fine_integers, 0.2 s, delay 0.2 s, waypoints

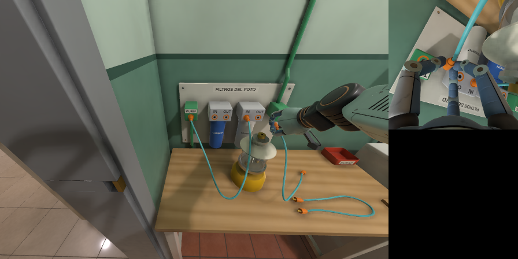R 553 -89 243, 75 2 -66, -2 100 0, 11, tips 0 -23 146, 4 5 144, -10 6 147. Base. Camera 111 213 523, 82 3 -57, 4 -100 0
55252,-8942,24316,-246,22970,110,1099,0,-2257,14556,424,476,14432,-976,614,14709,0,0,0

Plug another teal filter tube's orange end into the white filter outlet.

56125,-5408,25316,-261,22973,125,0,0,-1384,14156,-29,-579,13911,-918,598,14636,38,5,-4
